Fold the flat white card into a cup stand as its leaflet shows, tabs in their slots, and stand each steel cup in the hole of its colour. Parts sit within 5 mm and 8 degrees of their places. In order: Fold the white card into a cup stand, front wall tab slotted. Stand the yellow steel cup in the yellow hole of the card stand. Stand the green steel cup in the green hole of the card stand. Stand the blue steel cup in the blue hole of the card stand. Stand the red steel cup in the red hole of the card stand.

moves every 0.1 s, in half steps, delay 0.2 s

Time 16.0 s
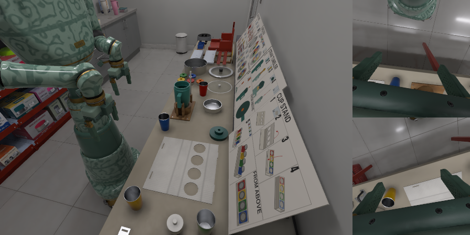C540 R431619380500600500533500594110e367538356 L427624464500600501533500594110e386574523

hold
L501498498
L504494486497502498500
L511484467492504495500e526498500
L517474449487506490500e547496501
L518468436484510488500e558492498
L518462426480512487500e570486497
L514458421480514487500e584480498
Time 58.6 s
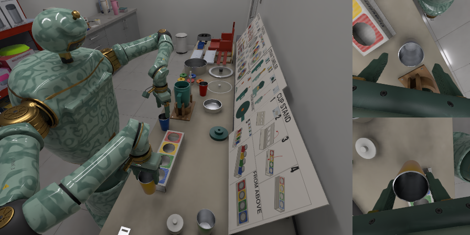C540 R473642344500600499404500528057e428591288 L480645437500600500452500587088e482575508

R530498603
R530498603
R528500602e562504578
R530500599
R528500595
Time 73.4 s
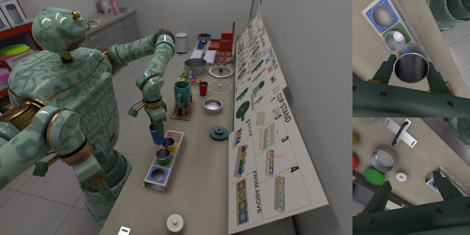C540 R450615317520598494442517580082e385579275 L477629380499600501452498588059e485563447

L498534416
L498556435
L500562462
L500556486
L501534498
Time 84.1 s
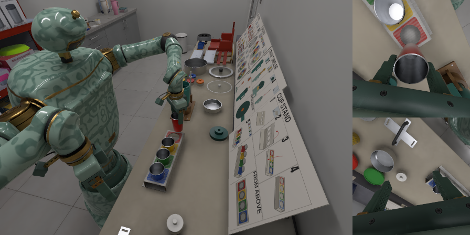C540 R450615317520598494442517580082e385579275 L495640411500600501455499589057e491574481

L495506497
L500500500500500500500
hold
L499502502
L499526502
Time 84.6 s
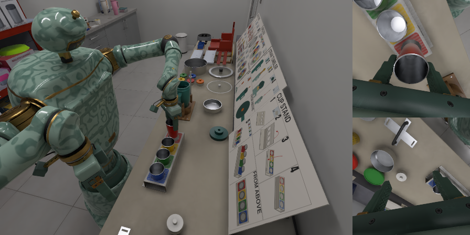C540 R450615317521598494442517579082e385579275 L492643408500600500452500588057e491575479

L499550502
L498556499
L498552499
L497538501
L499520502500500500525
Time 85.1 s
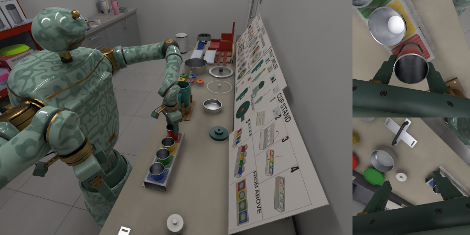C540 R450615317520598494442517580082e385579275 L492654408500600500452500588057e492583478

L500508500
hold
hold
L499500502
hold
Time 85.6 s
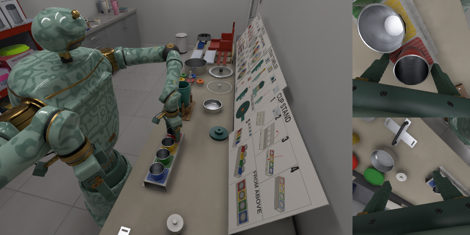C540 R450615317520598494442517580082e385579275 L492658408500600500452500588082e492585478

hold
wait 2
L499468502
L495438504
L487422513
L480418525
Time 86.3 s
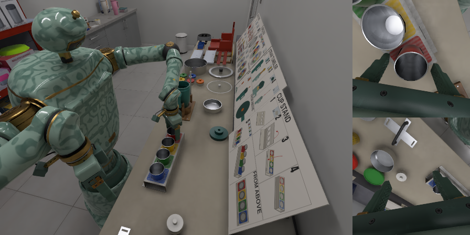C540 R450615317520598494442517580082e385579275 L491652409500600500452500588082e492580479

L470424540
L462436550
L462452547
L469464539
L482480522
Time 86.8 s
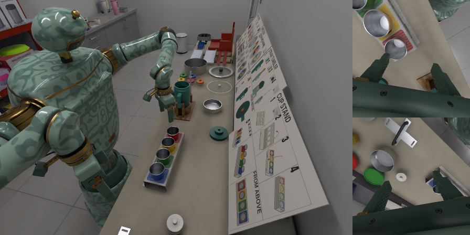C540 R450615317521598494442517580082e385579275 L483633419500600500452501588082e487566490

L493494507
hold
hold
hold
hold
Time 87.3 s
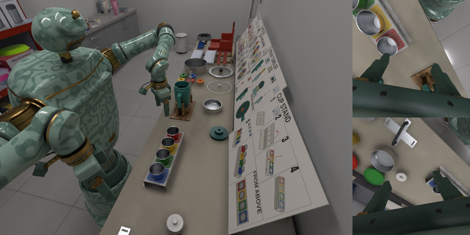C540 R450615317520598494442517580082e385579275 L481631422500600500452500588082e486564493

hold
hold
hold
hold
hold
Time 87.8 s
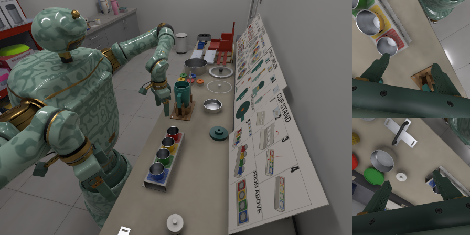C540 R450615317520598494442517580082e385579275 L481631422500600500452500588082e486564493

hold
hold
hold
hold
hold
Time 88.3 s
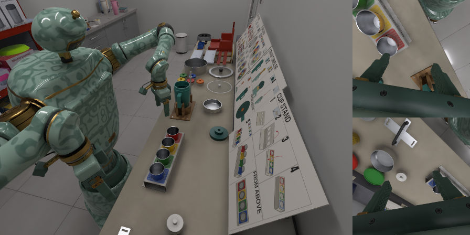C540 R450615317520598494442517580082e385579275 L481631422500600500452500588082e486564493

done
